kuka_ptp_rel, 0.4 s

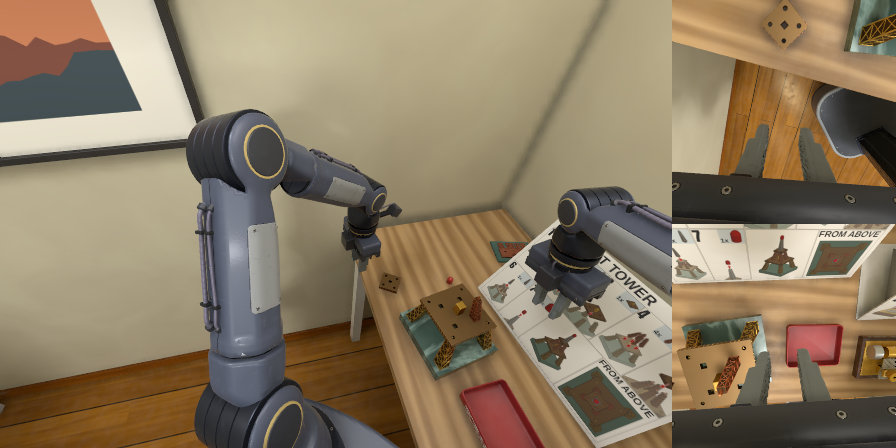R joints -16 41 8 77 -32 79 69, 519 -109 278, -4 -17 -99, -57 -81 16, 26. L joints 8 30 2 100 -27 51 -22, 467 278 181, 0 0 -100, -54 -84 0, 30. Torso joints 585. Base. Camera 40 48 801, 58 41 -71, 58 -82 0

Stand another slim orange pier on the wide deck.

R: PTP_REL {A1 7.89, A2 -6.68, A3 -2.79, A4 2.55, A5 -0.69, A6 -1.73, A7 -9.06}
